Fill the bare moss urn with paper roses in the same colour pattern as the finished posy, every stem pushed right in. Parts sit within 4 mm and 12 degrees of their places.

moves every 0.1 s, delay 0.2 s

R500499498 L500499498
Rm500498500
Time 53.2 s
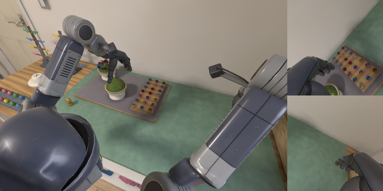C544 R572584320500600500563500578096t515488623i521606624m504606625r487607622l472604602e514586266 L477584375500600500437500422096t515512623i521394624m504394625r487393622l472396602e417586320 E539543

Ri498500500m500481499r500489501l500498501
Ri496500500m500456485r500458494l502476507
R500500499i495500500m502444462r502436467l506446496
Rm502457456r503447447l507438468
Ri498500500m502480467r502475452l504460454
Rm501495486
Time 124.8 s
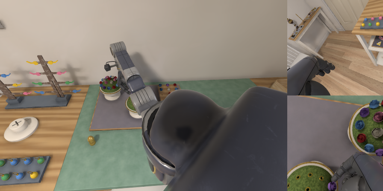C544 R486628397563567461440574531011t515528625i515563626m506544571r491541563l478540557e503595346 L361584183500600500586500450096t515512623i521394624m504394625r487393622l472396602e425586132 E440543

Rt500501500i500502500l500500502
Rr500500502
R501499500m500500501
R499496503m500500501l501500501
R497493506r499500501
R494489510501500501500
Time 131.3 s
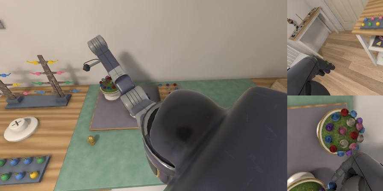C544 R474618399565568466471563572006t515531624i516561625m506544571r490540563l478540557e495594345 L361584183500600500586500450096t515512623i521394624m504394625r487393622l472396602e425586132 E440543

R510508495e491511488
R504503498e494504495
hold
hold
hold
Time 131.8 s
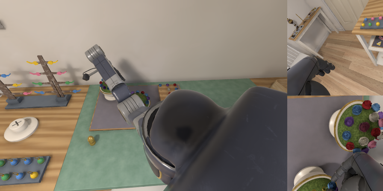C544 R476623394570562464476568569006t515532625i516561625m506544570r490540563l478540557e491600340 L361584183500600500586500450096t515512623i521394624m504394625r487393622l472396602e425586132 E440543

hold
hold
R502500500
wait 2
R501499500
hold
R502500499
R503501498e497503497
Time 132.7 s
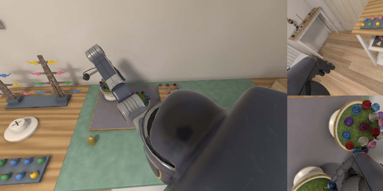C544 R476623394570562464476568569006t515532625i516561625m506544570r490540563l478540557e492600340 L361584183500600500586500450096t515512623i521394624m504394625r487393622l472396602e425586132 E440543

R505502497e496505494
R507504496e497507493
R509506496e500508494
R509508496e502509495
R509507496
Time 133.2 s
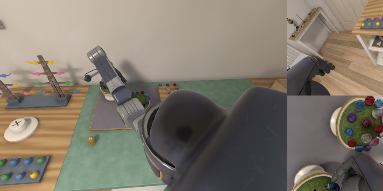C544 R478625393570562464476568569006t515532625i516561625m506544570r490540563l478540557e491602338 L361584183500600500586500450096t515512623i521394624m504394625r487393622l472396602e425586132 E440543

R507505496
R505503497
hold
hold
hold
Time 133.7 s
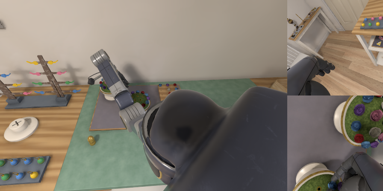C544 R481628391570562464476568569006t516532625i516561625m506544570r490540563l478540557e493606335 L361584183500600500586500450096t515512623i521394624m504394625r487393622l472396602e425586132 E440543

Rt500501500i500499500
Rt499500500i500499500
Rt500498500i500502500
Rt500497500i500503500
Rt500496500i500504500
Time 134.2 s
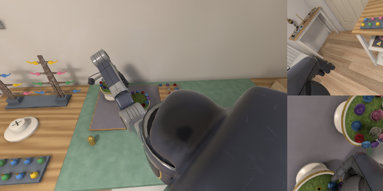C544 R481628391570562464476568569006t515531625i516562626m506544570r490540563l478540557e493606335 L361584183500600500586500450096t515512623i521394624m504394625r487393622l472396602e425586132 E440543

hold
R500500500i499501500m500500502r500500502l500500501
Rl500500502
R499498501i499500500m500500502r500500502
R496495502m500500502r500500502
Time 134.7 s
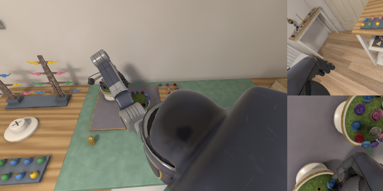C544 R481628391570562464476568569012t515527625i516566626m506543571r490540564l478540557e493606335 L361584183500600500586500450096t515512623i521394624m504394625r487393622l472396602e425586132 E440543

R492491504m500500502l501500501
R487486507501500501500
R497484512503500504500t500497500i500503500
R518484517506500508500
R537488519508500511500i500503500
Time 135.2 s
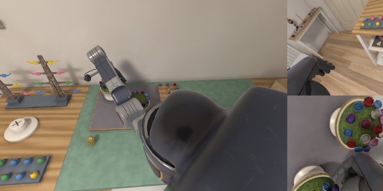C544 R477623394569563465475567570012t515527625i515566626m507543574r490540566l479539559e490602337 L361584183500600500586500450096t515512623i521394624m504394625r487393622l472396602e425586132 E440543

R547495517509500512500
R551500514510500512500
R551503513510500511500
R551505512510501511500
R551506511510501512500
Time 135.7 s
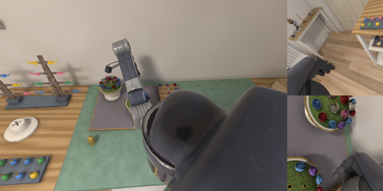C544 R495620402556579475464550579017t515524625i515569626m507543574r490540566l479539559e501607338 L361584183500600500586500450096t515512623i521394624m504394625r487393622l472396602e425586132 E440543

R551508510510500512500
R551510509509500512500
R551512508509500512500
R550514508510500512500
R545518508510501511500
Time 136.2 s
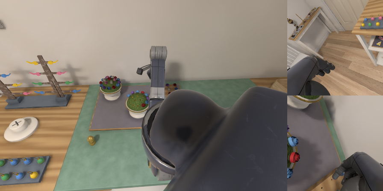C544 R524626410534594492456524586017t515524625i515569626m507543574r490540566l479539559e514615333 L361584183500600500586500450096t515512623i521394624m504394625r487393622l472396602e425586132 E440543

R539522506509501510500
R529522504507500508500
R515521501504500505500
R505514500502500502500
R501506499501500501500
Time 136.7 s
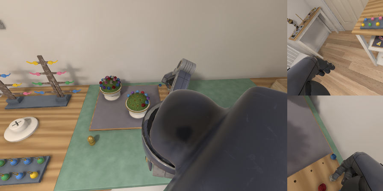C544 R543636414517598506454502589017t515524625i515569626m507543574r490540566l479539559e522619327 L361584183500600500586500450096t515512623i521394624m504394625r487393622l472396602e424586132 E440543

hold
hold
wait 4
R500500499
hold
hold
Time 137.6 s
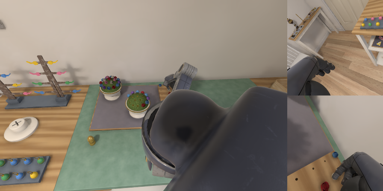C544 R544639414515599508454500589017t515524625i515569626m507543574r490540566l479539559e522620326 L361584183500600500586500450096t515512623i521394624m504394625r487393622l472396602e424586132 E440543

R500499500
R500500500
R500506500
R501512499
R501513499
R501511500
R501506500
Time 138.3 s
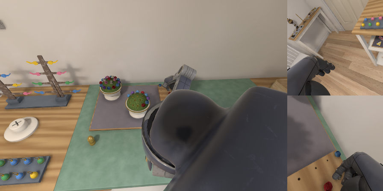C544 R543642414515599508454500589017t515524625i515569626m507543574r490540566l479539559e522621325 L361584183500600500586500450096t515512623i521394624m504394625r487393622l472396602e425586132 E440543

hold
R501500499
Rt500506500i500495500
Rt500507500
Rt500507500i500494500
Rt500502499i500497499
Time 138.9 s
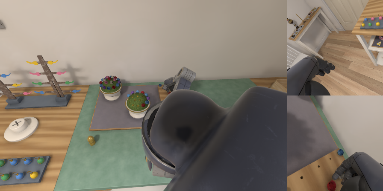C544 R544645414515599508454500589014t515527625i515567626m507543574r490540566l479539559e522622324 L361584183500600500586500450096t515512623i521394624m504394625r487393622l472396602e424586132 E440543

Rt500503499i500496499m500500499r500500498l500500499
Rt500504499i500496499m500500498l500500498
R500499499m500500497r500500497
R500495500l500500498
R500490500
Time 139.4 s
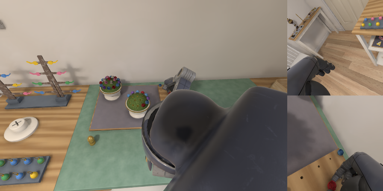C544 R544645414515599508454500589008t515531624i515563625m507543573r490540565l479540558e522622324 L361584183500600500586500450096t515512623i521394624m504394625r487393622l472396602e424586132 E440543

R501484500m500500499r500501499
R501480499
R498474498500499498500
R493468497500498495500
R481466493499497491500
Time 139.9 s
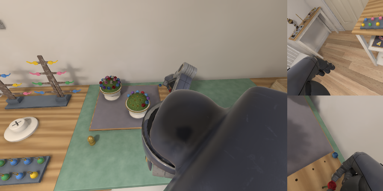C544 R543638413516598508454500589007t515531624i515563625m507544571r490541563l478540557e522620326 L361584183500600500586500450096t515512623i521394624m504394625r487393622l472396602e424586132 E440543

R469469488498496488500
R460474485498495486500
R456479484498495485500
R455484483498495486500
R455487482498495486500
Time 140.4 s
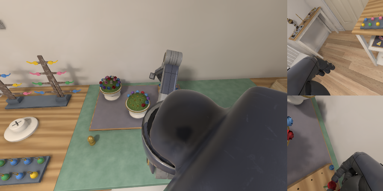C544 R529622408535593508449512585007t515532624i515562625m507544571r490541562l478540557e518619328 L361584183500600500586500450096t515512623i521394624m504394625r487393622l472396602e425586132 E440543

R454490482498494486500
R453492482498494486500
R453494481498495486500
R454496481498495486500
R454499480498495486500
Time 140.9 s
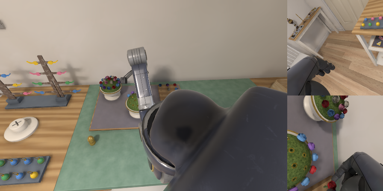C544 R505615399558581510446529579006t515532624i515562625m507544571r490541562l478540557e510619327 L361584183500600500586500450096t515512623i521394624m504394625r487393622l472396602e425586132 E440543

R454501480498495486500
R454504480498495486500
R456508480498495486500
R464515480498496487500
R476520483498496489500
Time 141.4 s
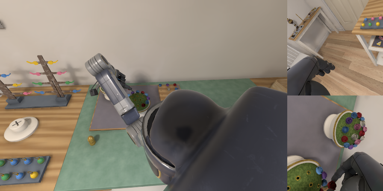C544 R480615389577563513449546573006t515532624i515562625m507544571r490541562l478540557e499617326 L361584183500600500586500450096t515512623i521394624m504394625r487393622l472396602e425586132 E440543

R493519490499497493500
R506514497499498497500
R509508500
R505502500500500500500
hold
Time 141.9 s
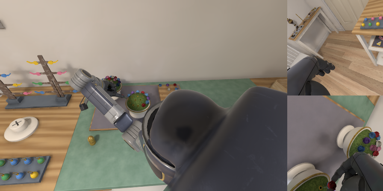C543 R473623383584551516453555569006t515532624i515562625m507544571r490541562l478540557e496619323 L361584183500600500586500450096t515512623i521394624m504394625r487393622l472396602e425586132 E440543

hold
R502501500
R505503501
R507504501
R508505501
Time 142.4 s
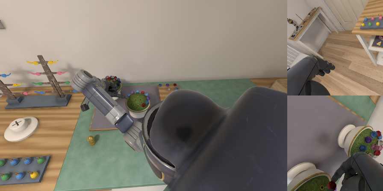C543 R474624383584551516453555569006t515532624i515562625m507544571r490541562l478540557e497620322 L361584183500600500586500450096t515512623i521394624m504394625r487393622l472396602e425586132 E440543

R510507500
R511507500
R509506501
R507505500
hold
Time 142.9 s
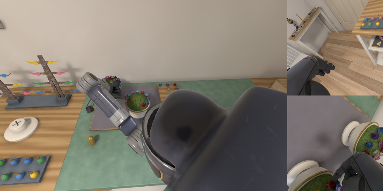C543 R478627383584551516453555569006t515532624i515562625m507544571r490541562l478540557e500622320 L361584183500600500586500450096t515512623i521394624m504394625r487393622l472396602e425586132 E440543

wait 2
Rt500501500i500499500
Rt500501500i500499500
Rt500498500i500502500
Rt500497500i500503500
Rt500496500i500504500
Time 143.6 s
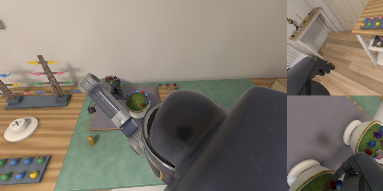C543 R479628383584551516453555569006t515532625i515562625m507544571r490541562l478540557e501623319 L361584183500600500586500450096t515512623i521394624m504394625r487393622l472396602e425586132 E440543

hold
Rt500498500m500500502r500500502l500500502
hold
R499498500r500500502
R496495500m499500502r500500502l501500501
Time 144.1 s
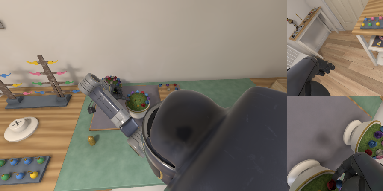C543 R479628383584551516453555569012t515528625i515566625m507544571r490541563l478540557e501623319 L361584183500600500586500450096t515512623i521394624m504394625r487393622l472396602e425586132 E440543

R492491501
R488486502500501502500r500499501l501500501
R497484510500501506500t500497500i499502500m500500501
R517484524500502511500
R534488534500503515500i500502500
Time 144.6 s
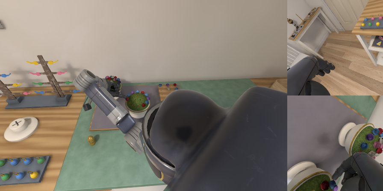C543 R475624384583553516452554569013t515527624i515567625m506543574r490540566l479539559e498620322 L361584183500600500586500450096t515512623i521394624m504394625r487393622l472396602e425586132 E440543

R541492537501503516500i500501500
R542495537501503517500
R542498537501503517500
R542501536501502517500
R542503535501502516500
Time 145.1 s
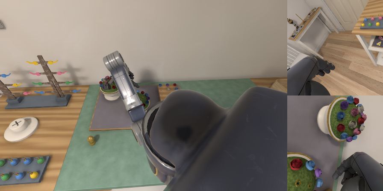C544 R490620400568572513444541572017t515525624i515569626m506543574r490540566l479539559e503618327 L361584183500600500586500450096t515512623i521394624m504394625r487393622l472396602e425586132 E440543

R543506534501503516500e520492512
R542509534501503517500
R542513533501503517500
R541516533501503517500
R538521530501503516500
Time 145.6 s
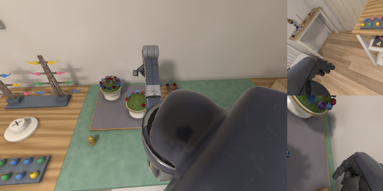C544 R512623420543590510438521576017t515525624i515569626m506543574r490540566l479539559e513613334 L361584183500600500586500450096t515512623i521394624m504394625r487393622l472396602e425586132 E440543

R532525525502502515500
R523526517502502512500
R512523508501502507500
R504515502500501504500
R501507499
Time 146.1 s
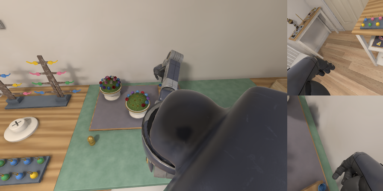C544 R529635434517598510439502579017t515525624i515569626m506543574r490540566l479539559e522607340 L361584183500600500586500450096t515512623i521394624m504394625r487393622l472396602e424586132 E440543

hold
hold
hold
R500506500
R501512500
R501514499
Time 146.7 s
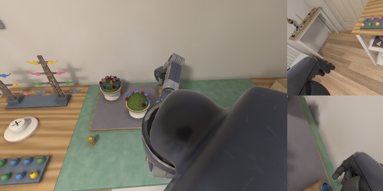C544 R530639435513599510440500580017t515525624i515569626m506543574r490540566l479539559e523607339 L361584183500600500586500450096t515512623i521394624m504394625r487393622l472396602e425586132 E440543

R501511499
R500506499
hold
R500500499
Rt500505500i500495500
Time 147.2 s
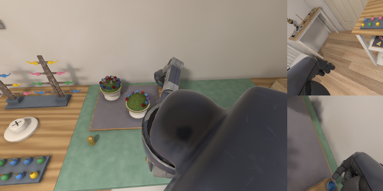C544 R530645435513599510440500580017t515525624i515569626m506543574r490540566l479539559e523608338 L361584183500600500586500450096t515512623i521394624m504394625r487393622l472396602e425586132 E440543

R501499499t500506500
Ri500494500
Rt500501500i500498500
Rt500503499i500496499m500500498r500500499l500500499
Ri500496499r500501498l500500498
